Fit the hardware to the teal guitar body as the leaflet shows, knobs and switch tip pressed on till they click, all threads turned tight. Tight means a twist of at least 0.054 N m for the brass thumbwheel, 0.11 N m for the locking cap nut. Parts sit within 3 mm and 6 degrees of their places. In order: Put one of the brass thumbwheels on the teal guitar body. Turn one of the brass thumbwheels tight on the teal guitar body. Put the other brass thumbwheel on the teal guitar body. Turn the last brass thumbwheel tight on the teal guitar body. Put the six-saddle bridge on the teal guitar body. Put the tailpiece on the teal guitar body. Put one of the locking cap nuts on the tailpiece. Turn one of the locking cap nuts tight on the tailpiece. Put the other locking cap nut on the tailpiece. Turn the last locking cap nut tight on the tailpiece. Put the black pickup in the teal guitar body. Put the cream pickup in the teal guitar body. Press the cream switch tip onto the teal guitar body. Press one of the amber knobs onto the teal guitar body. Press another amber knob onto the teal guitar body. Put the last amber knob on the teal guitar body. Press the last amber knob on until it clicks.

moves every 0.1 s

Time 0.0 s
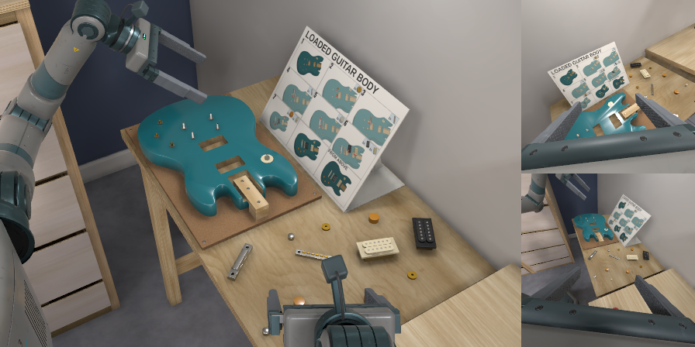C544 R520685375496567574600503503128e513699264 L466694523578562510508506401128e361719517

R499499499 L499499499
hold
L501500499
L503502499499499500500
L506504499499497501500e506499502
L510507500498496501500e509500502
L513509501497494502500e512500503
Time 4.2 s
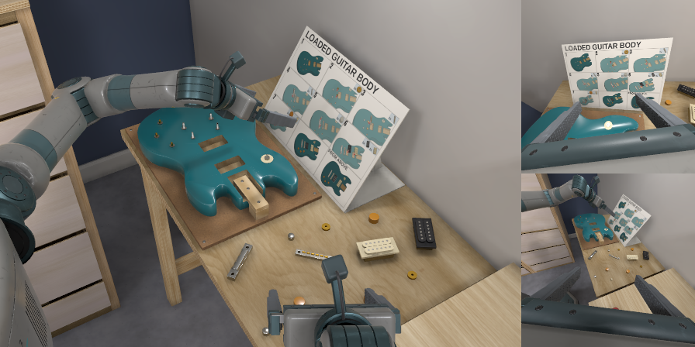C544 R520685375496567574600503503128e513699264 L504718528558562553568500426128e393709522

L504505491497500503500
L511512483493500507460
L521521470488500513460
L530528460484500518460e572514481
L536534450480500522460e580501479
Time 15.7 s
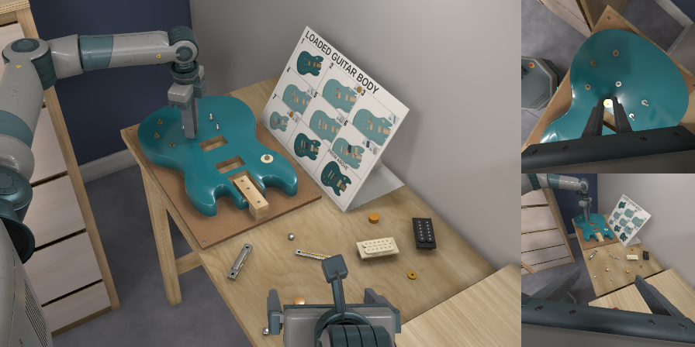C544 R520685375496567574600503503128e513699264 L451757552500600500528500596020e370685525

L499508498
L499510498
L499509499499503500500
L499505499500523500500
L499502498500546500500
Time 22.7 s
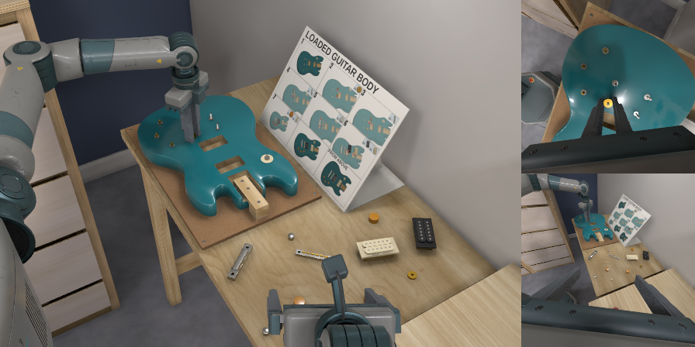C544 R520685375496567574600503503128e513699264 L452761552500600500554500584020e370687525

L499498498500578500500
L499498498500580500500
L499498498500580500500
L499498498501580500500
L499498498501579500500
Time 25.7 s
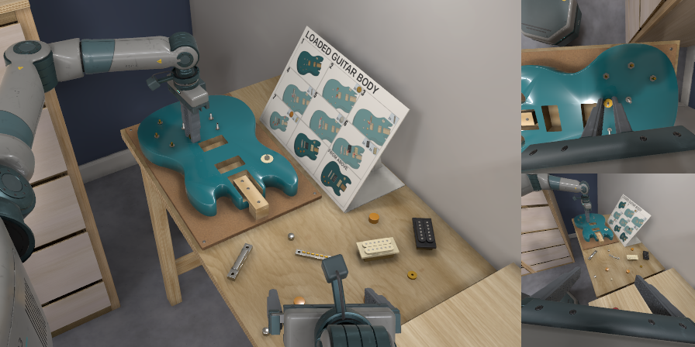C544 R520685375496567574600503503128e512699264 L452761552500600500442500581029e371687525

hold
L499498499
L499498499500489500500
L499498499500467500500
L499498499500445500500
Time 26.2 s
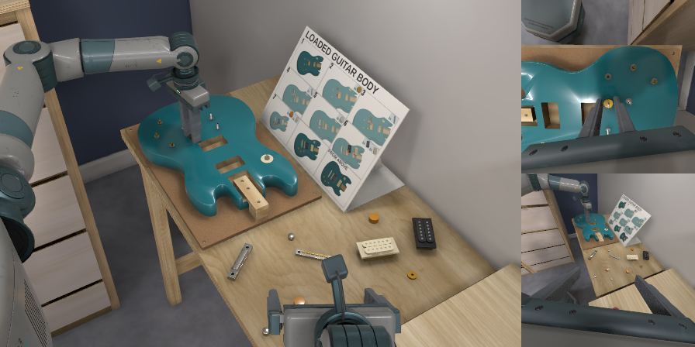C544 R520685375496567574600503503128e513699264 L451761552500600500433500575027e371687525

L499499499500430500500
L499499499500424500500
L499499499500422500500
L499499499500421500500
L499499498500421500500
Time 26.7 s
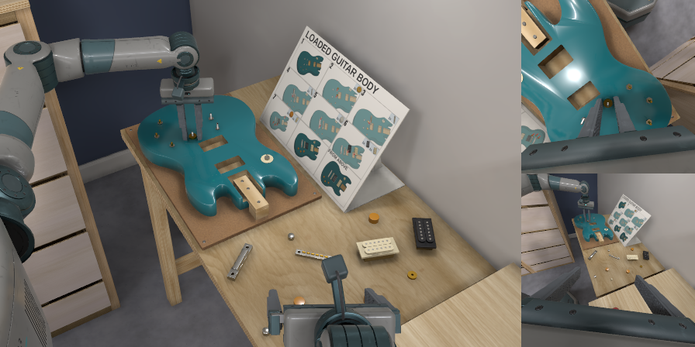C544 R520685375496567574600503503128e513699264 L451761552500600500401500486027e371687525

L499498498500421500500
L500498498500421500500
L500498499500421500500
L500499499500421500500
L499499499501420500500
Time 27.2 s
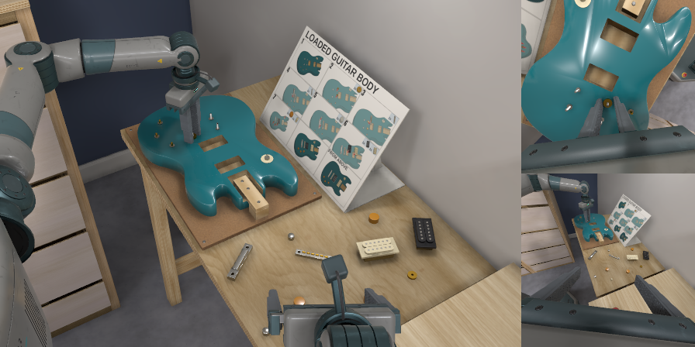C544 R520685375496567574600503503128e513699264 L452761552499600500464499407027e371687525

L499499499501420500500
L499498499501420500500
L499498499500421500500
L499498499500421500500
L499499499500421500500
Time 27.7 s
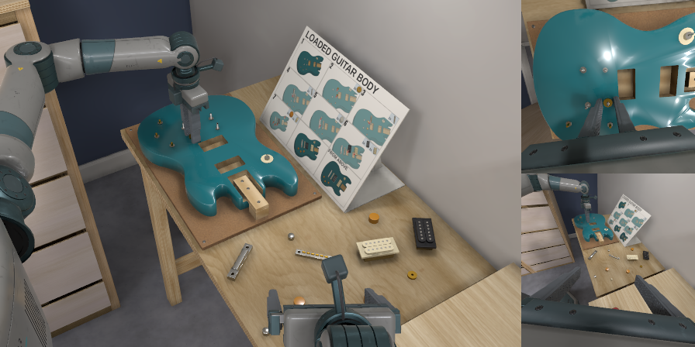C544 R520685375496567574600503503128e513699264 L451761552500600500565500424027e371687525

L499499499500421500500
L499499499501421500500
L499498499501421500500
L499498498501420500500
L499498498500420500500
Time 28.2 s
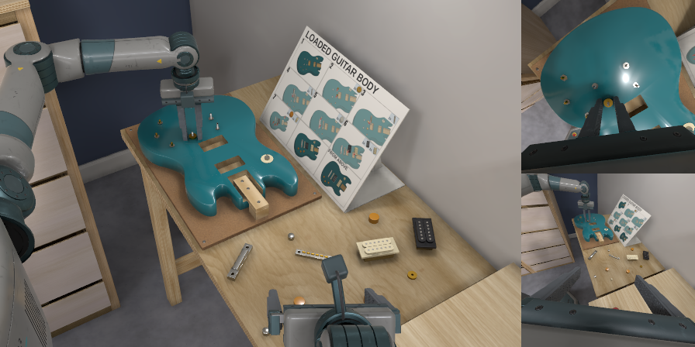C544 R520685375496567574600503503128e513699264 L451761552500600500598500519027e371687525

L499499499500420500500
L499499499500421500500
L499499499500428500489
L499499499500449500500
hold
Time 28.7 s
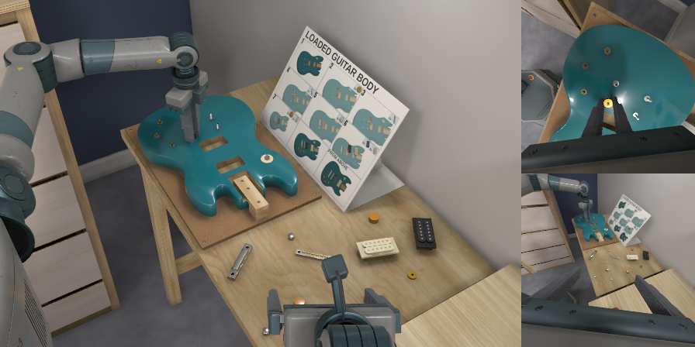C544 R520685375496567574600503503128e513699264 L452761552500600500537500593020e371687525

L499498498
L499498498500503500500
L499498498500527500495
L499498498500551500500
L499498498500568500500
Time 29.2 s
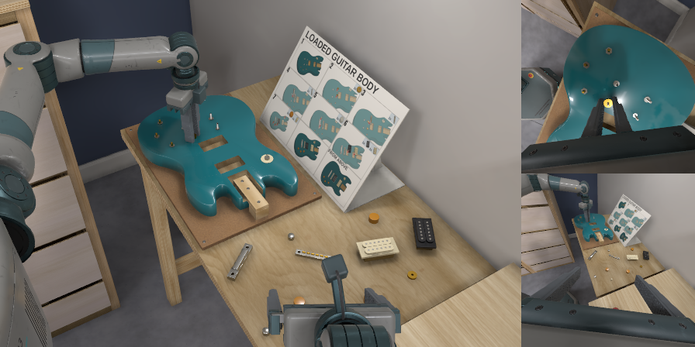C544 R520685375496567574600503503128e512699264 L452761552500600500548500588020e371687525

L499498498500576500500
L499498498500579500500
L499498498500580500500
L499498498500580500500
L499498498500581500500
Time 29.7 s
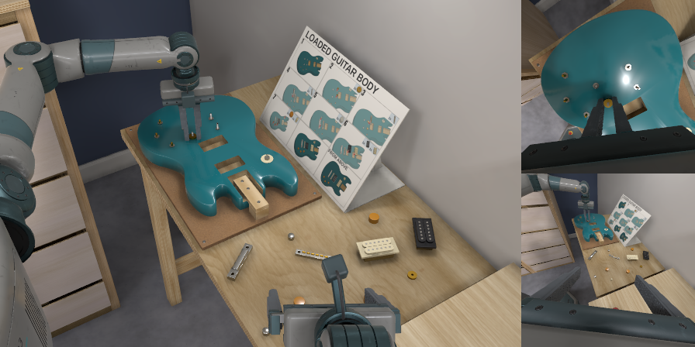C544 R520685375496567574600503503128e512699264 L452761552500600500600500504020e371687525

L499498498500581500500
L499498498500581500500
L499498498500580500500
L499498498500580500500
L499498498500580500500
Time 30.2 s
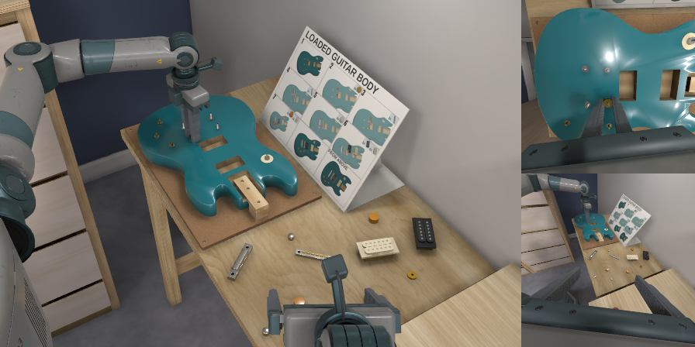C544 R520685375496567574600503503128e512699264 L452761552500600500552500415020e371687525

L499498498500580500500
L499498498500580500500
L499498498500580500500
L499498498500580500500
L499498498500580500500
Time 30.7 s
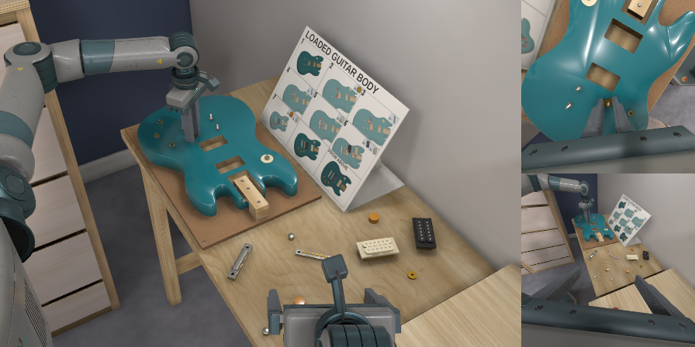C544 R520685375496567574600503503128e512699264 L452761552500600500450500414020e371687525

L499498498500580500500
L499498498500579500500
L499498498500579500500e502500501
L499498498500579500500
L499498498500580500500
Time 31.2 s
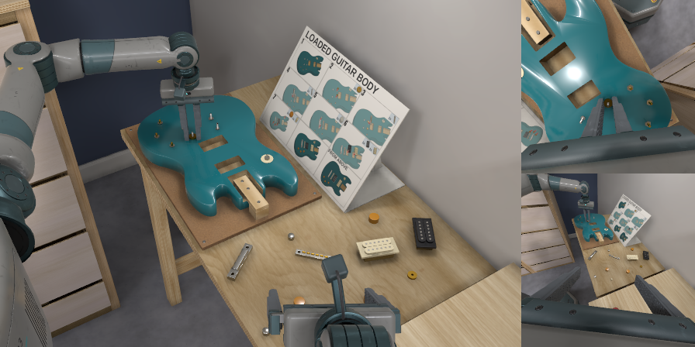C544 R520685375496567574600503503128e512699264 L452761552500600500400500502020e371687525

L499498498500580500500
L499498498500576500500
L499498499500556500500
hold
hold
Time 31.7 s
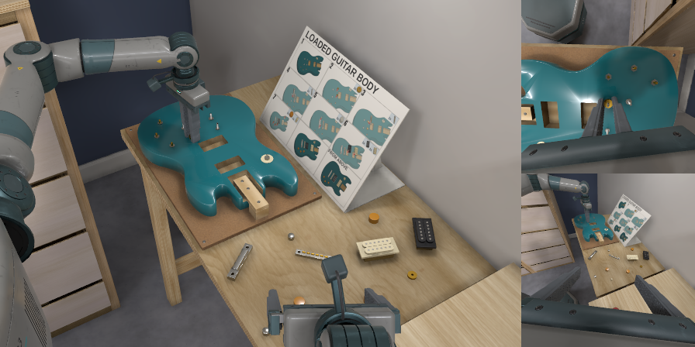C544 R520685375496567574600503503128e512699264 L451761552500600500438500579019e371687525

hold
hold
hold
L500498499501501500510
L500498499501500500508
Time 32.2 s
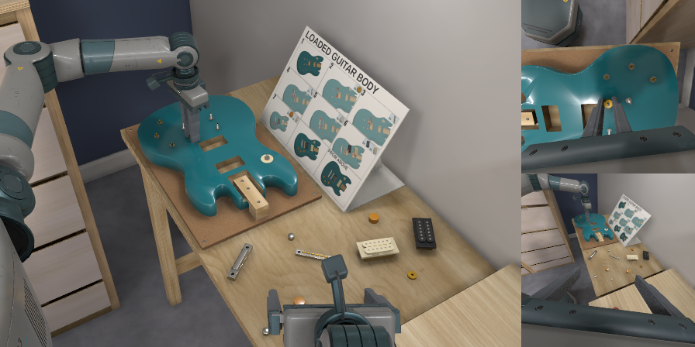C544 R520685375496567574600503503128e512699264 L451761552500600500441500581027e371687525

hold
L499498499500500500500
L499498499500496500500
L499498499500477500500
L499499499500455500500
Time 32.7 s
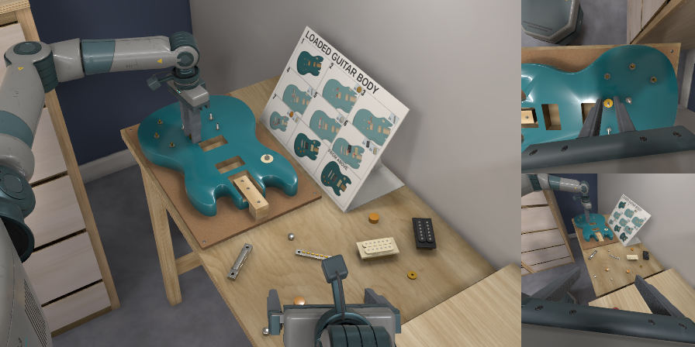C544 R520685375496567574600503503128e512699264 L452761552500600500437500578027e371687525

L499499498500437500500
L499499498500428500500
L499498499500425500500
L499498499500424500500
L499499499500424500500
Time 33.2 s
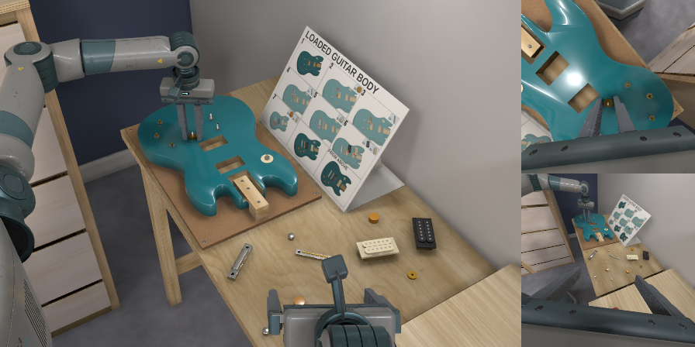C544 R520685375496567574600503503128e512699264 L452761552500600500400500498027e371687525

L499499499500423500500
L499499499500423500500
L499499499501423500500
L499499498501423500500
L499498498501423500500
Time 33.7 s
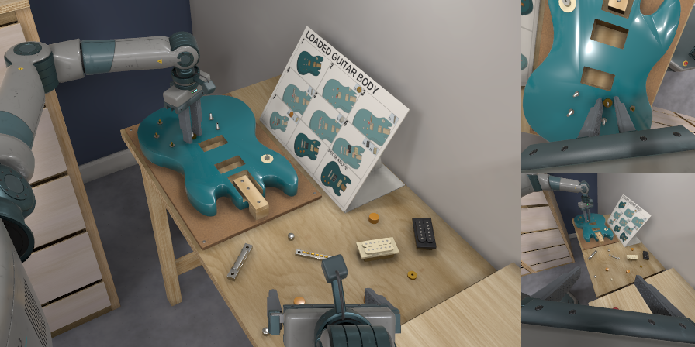C544 R520685375496567574600503503128e512699264 L451761552499600500451500413027e371687525

L499498499500423499500
L499498499500423499500
L499498499500424500500
L499498499500424500500
L499499499500423500500
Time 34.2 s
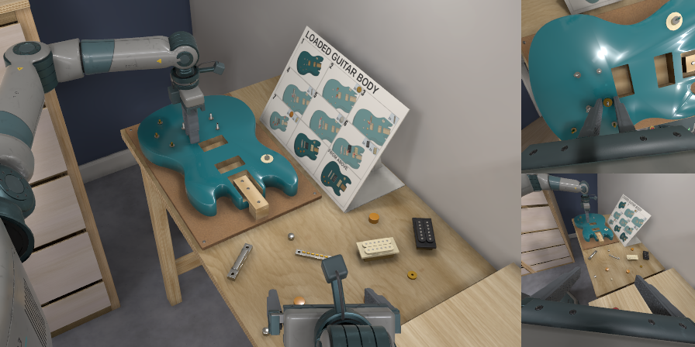C544 R520685375496567574600503503128e512699264 L451761552500600500549500413027e371687525

L499499499500423500500
L499499499500423500500
L499498499500423500500
L499498499500423500500
L500498499500427500489
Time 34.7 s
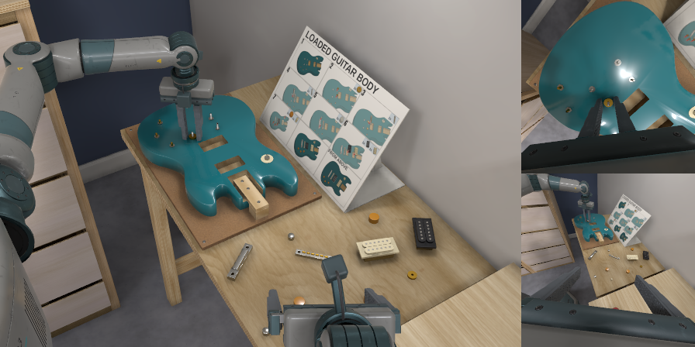C544 R520685375496567574600503503128e512699264 L451761552500600500600500498027e371687525

L500499498500446500500
hold
hold
L499499498500499500494
L499499498500522500500
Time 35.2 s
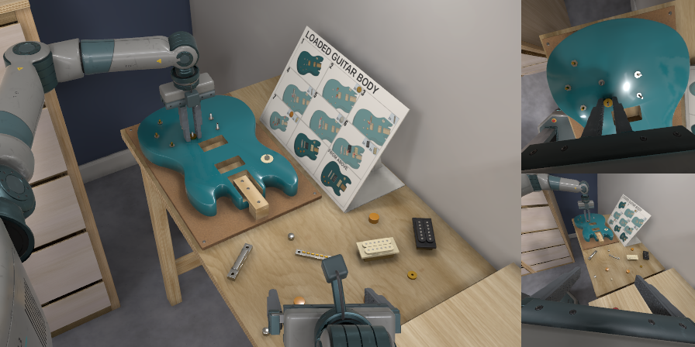C544 R520685375496567574600503503128e512699264 L452761552500600500590500543020e371687525

L499499498500545500500
L499499498500563500500
L499499498500572500500
L499499499500576500500
L499499499500577500500
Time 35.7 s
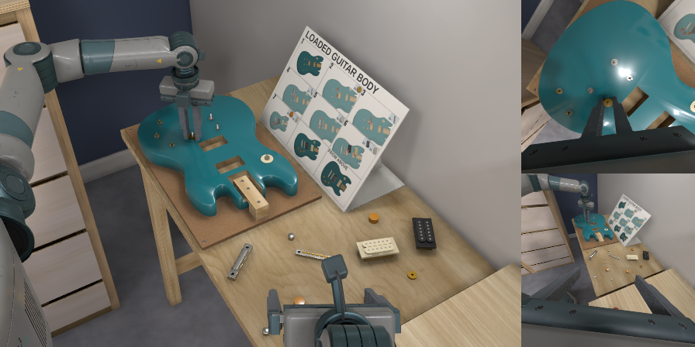C544 R520685375496567574600503503128e512699264 L452761552500600500595500470020e371687525

L499499499501577500500
L499499498501577500500
L499499498501577500500
L499499498500577500500
L499498498500577500500
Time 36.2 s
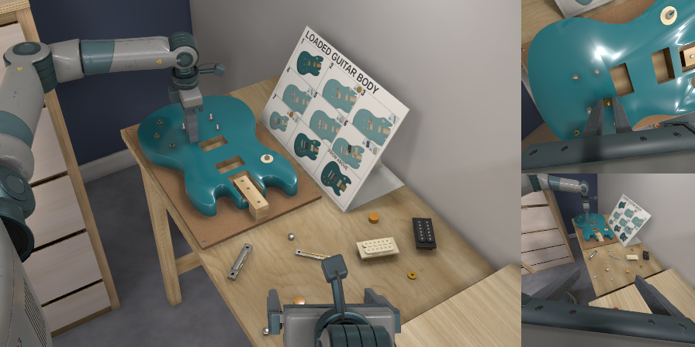C544 R520685375496567574600503503128e512699264 L451761552500600500523500403020e371687525

L499498498500577500500
L499498498500577500500
L499498498500577500500e503501501
L499498498500577500500
L499498498500577500500
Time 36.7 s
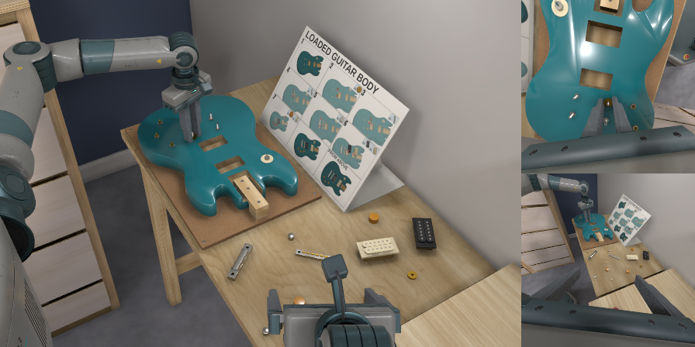C544 R520685375496567574600503503128e512699264 L451761552500600500428500431020e370687525

L499498498500576500500
L499498498500576500500
L499498497500577500500
L499498497500577500500
L499498498500577500500
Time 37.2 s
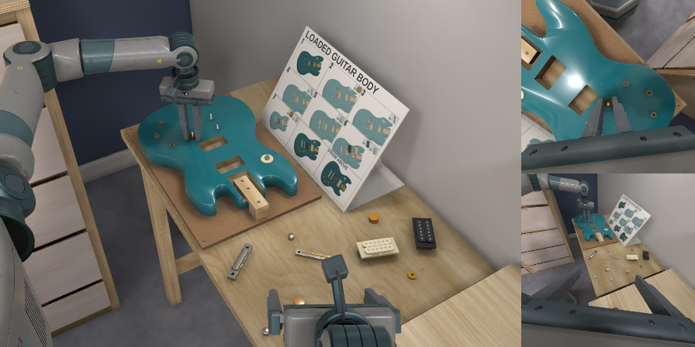C544 R520685375496567574600503503128e512699264 L452761552500600500403500526019e371687525

L499498499500573500500
L500498499500554500500
hold
hold
hold
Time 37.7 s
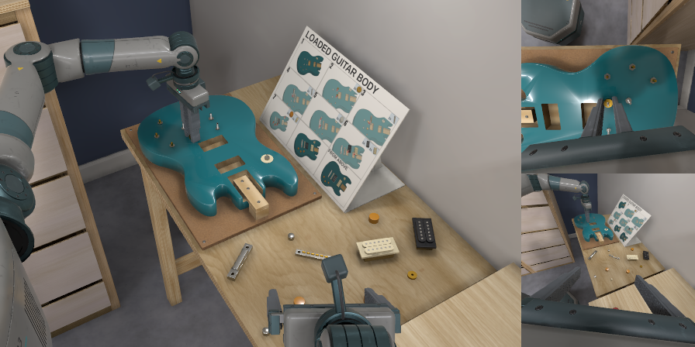C544 R520685375496567574600503503128e512698264 L451761552500600500440500580020e371687525

hold
hold
L499499499500501500510
L499499499500501500508
L499499499
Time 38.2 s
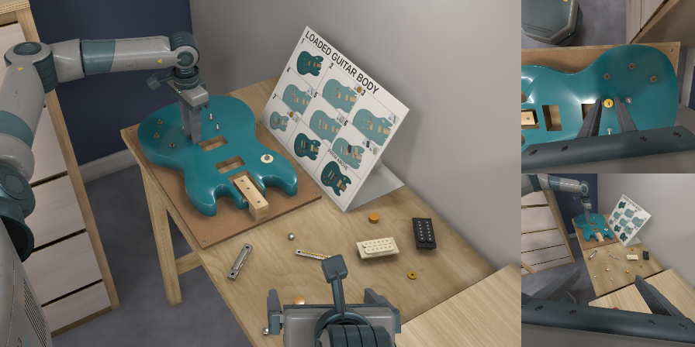C544 R520685375496567574600503503128e512699264 L452761552500600500441500581028e371687525

hold
hold
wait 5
L498488499
L501478497
L515472486501501498500
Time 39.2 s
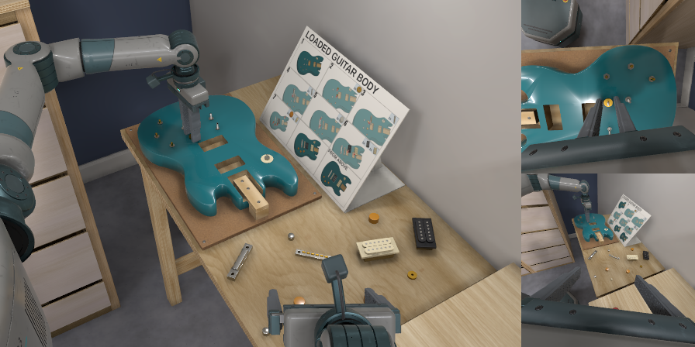C544 R520685375496567574600503503128e512698264 L451759552500600500441500581028e371687525

L532474473501503497500e521512502
L549481460501505496500
L561488451501506496500
L567493446501506496500
L570495444502506495500
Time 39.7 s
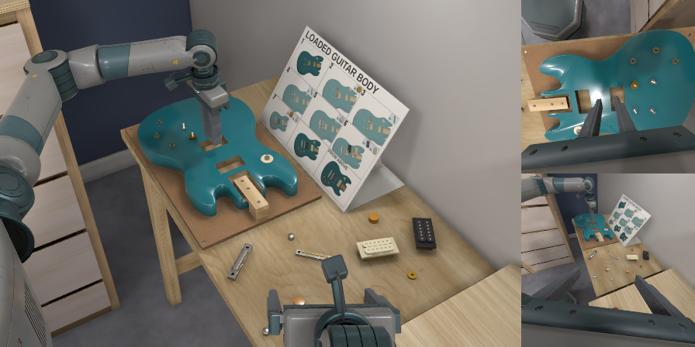C544 R520685375496567574600503503128e513699264 L469752538504600501446501584028e383694525

L570496443502506495500
L570497443502506494500
L570498443502506494500
L571498443502506495500
L571498443502506495500
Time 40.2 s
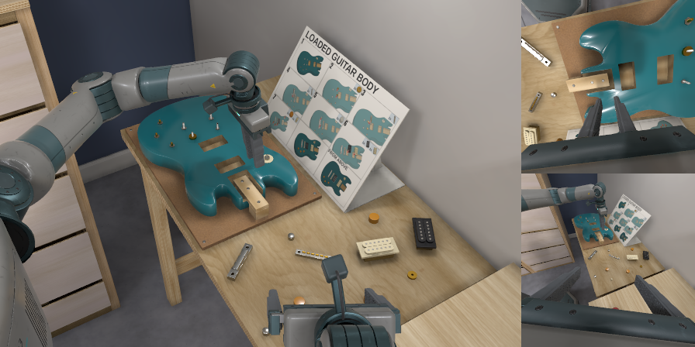C544 R520685375496567574600503503128e513699264 L497752517511599503453503588028e407706521

L571498443502506495500
L570498443502506494500
L570498442502506494505
L570497442502506494500
L571498442503506495500
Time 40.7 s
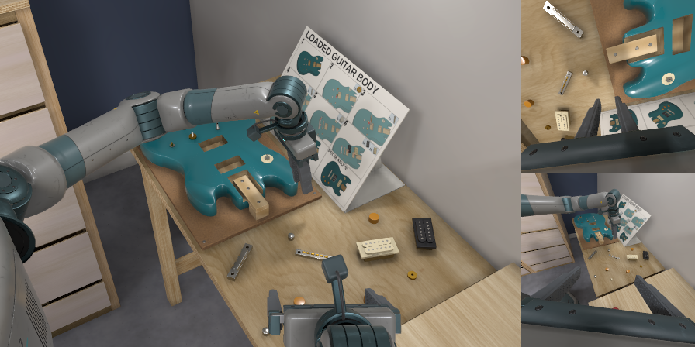C544 R520685375496567574600503503128e513698264 L525752495517598504460503592033e434711510

L571498443503505495500
L571498443503505494500
L570498444503506494500e561498448
L569498444503506494500e558496445
L569500444503506494500e557495440
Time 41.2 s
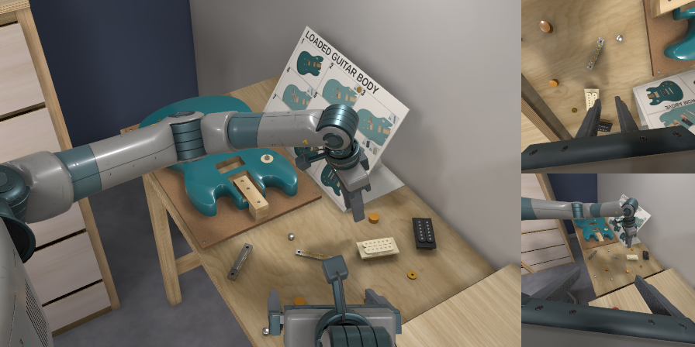C544 R520685374496567574600503503128e513698264 L553751474523597506468502595033e458710492

L569505444503506494500
L567513446503506494500
L563521450503505495500
L549531461503504496500
L533536473
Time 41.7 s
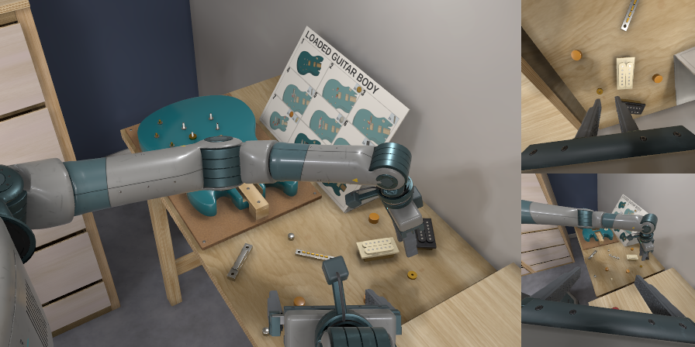C544 R520685374496567574600503503128e513698264 L579757454529595507475501597033e477707468

L517536486501501497500
L507531495
L501523500
L499515501
hold
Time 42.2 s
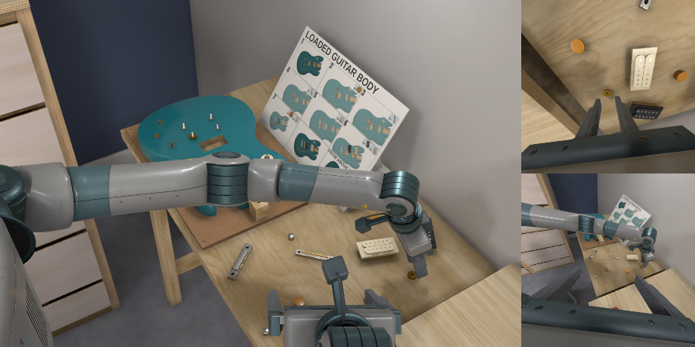C544 R520685374496567574600503503128e513698264 L584769450531595508476500597033e479711462

L499504500
hold
hold
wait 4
L498498501
L498498502
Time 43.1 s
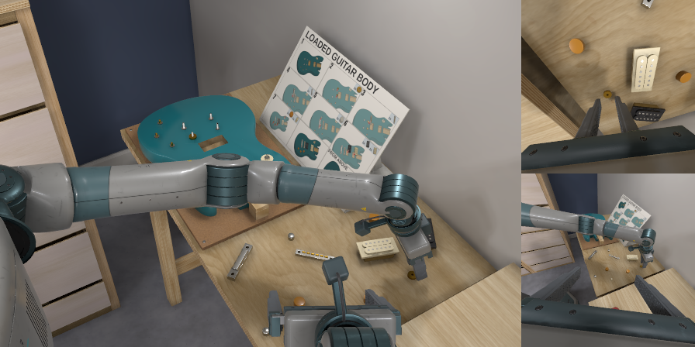C544 R520685374496567574600503503128e513698264 L584770450531595508476500597033e479711462

hold
hold
hold
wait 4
L498507499
L497514499
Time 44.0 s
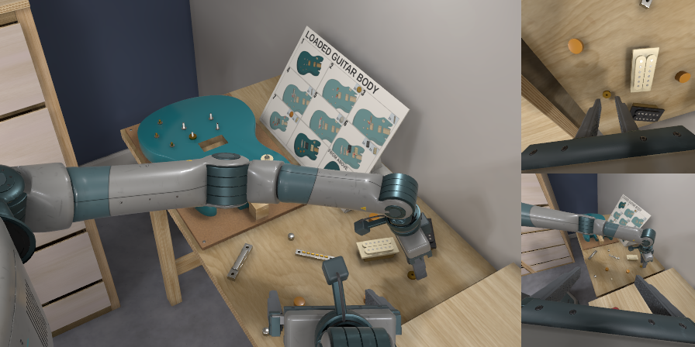C544 R520685374496567574600503503128e513698264 L584771450531595508476500597033e479712462

L497516499
L498511499
hold
hold
hold
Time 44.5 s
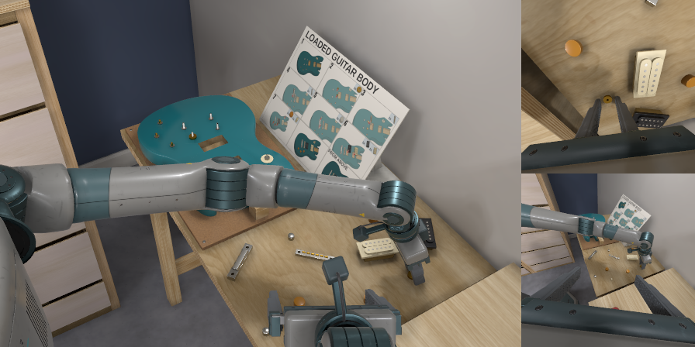C544 R520685374496567574600503503128e513698264 L583774450531595508476500597033e478714462

L498499500500501500483
hold
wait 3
L499499500500500500495
hold
hold
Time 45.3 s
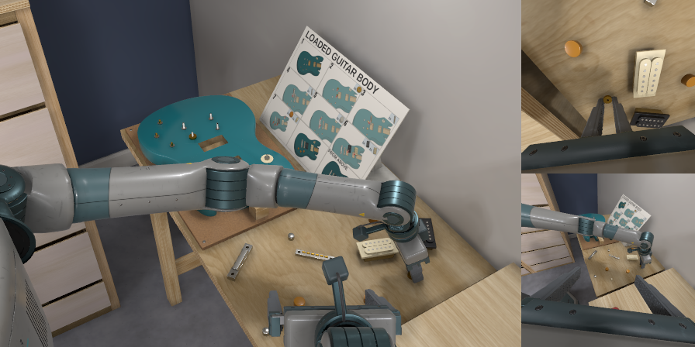C544 R520685374496567574600503503128e513698264 L583774450531595507476500597019e478714462

hold
L499488500
L498476501500499500500e503492498
L495457504499495500500
L489444509496490500500
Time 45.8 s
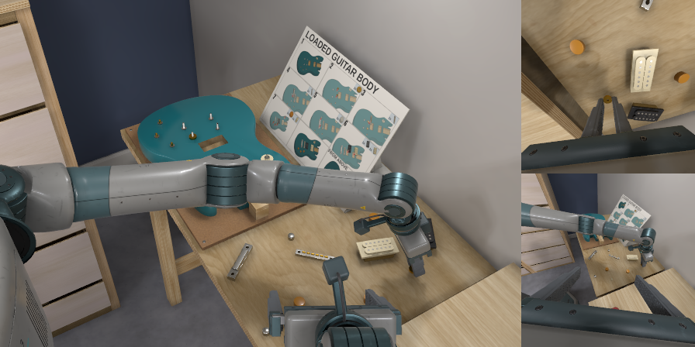C544 R520685374496567574600503503128e513698264 L583767451531595508474501597019e478712462

L477438521490476500500
L464440534484462500500
L452452545479449500500e474501545
L445465552476442501500e468510546
L441480555475437502500e465518543
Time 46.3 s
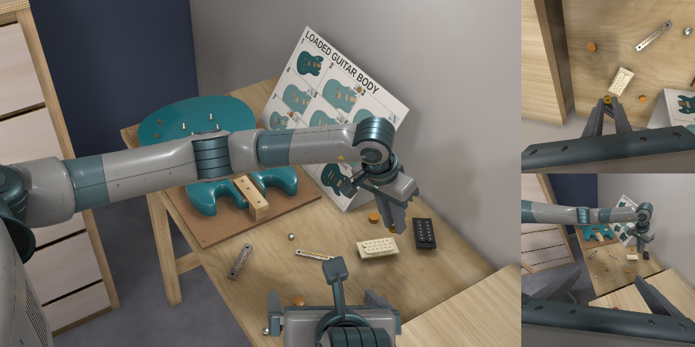C544 R520685374496567574600503503128e513699264 L568748464529596503427520566019e471709477

L440489557475435504500
L440495557476434505500
L440498557477434506500e455509543
L440499556477434507500e452501545
L439500557478433508500e448492548
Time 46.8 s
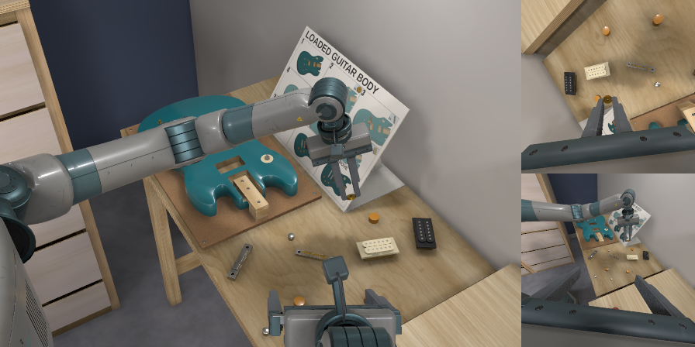C544 R520685374496567574600503503128e513698264 L546746486524597495405523478019e454715495

L439500556478434509500e448492543
L439500556479434510500e447489540
L440499555479434511500e449489535
L440499555480433512500e451492530
L441498555481433513500e450487528
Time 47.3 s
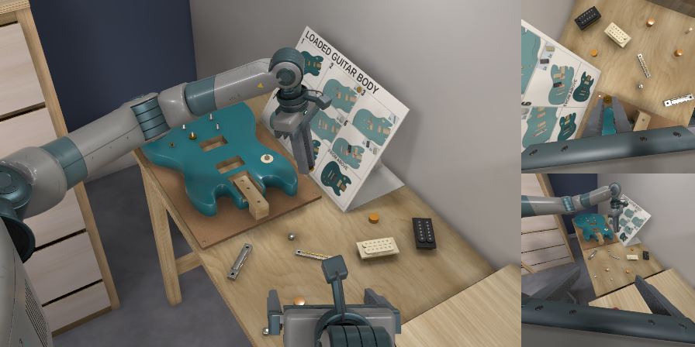C544 R520685374496567574600503503128e512699264 L522746508519597487458496409019e432711511

L441498555482433514500
L440498555483434515500
L440498554484434516500
L440498555484434517500
L441498554485434518500
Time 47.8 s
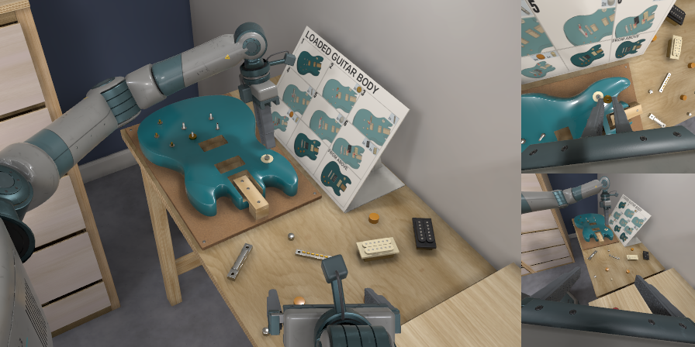C544 R520685375496567574600503503128e513699264 L499746530514597479547475415019e413707519

L441499554486434519500e469483512
L441500554487435520500e472482510
L441500554487435521500e478482508
L442501553488436522500
L447506548490443521500
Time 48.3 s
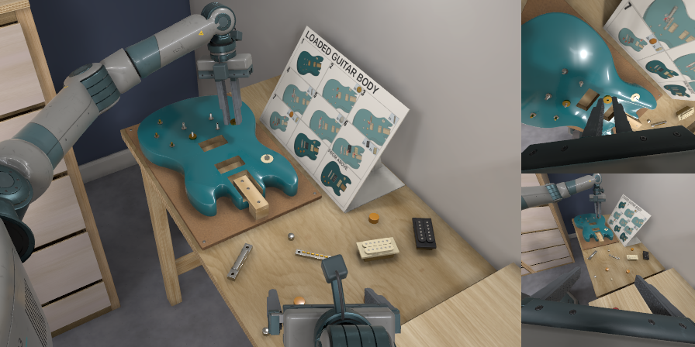C544 R520685375496567574600503503128e512699264 L477746551510595471598486488019e402700523

L455511540492452518500
L470515526495468512500
L484516513498483507500
L493513504
L497510500
